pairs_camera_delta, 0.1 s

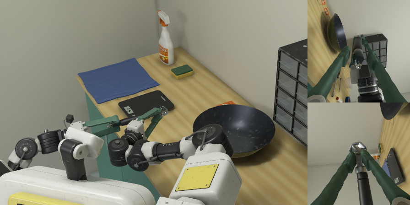R 12 44 1912, 52 -51 68, 12 84 53, 12. L -143 79 1894, 95 -26 18, -1 -59 -81, 40. Camera 1310, -7 -83 -55

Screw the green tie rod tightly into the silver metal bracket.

R: position x=+0 y=+0 z=+0 rotation rx=+0.0 ry=-0.1 rz=+0.1 grip=-11 | L: position x=+1 y=+0 z=+0 rotation rx=-20.1 ry=+6.0 rz=-3.7
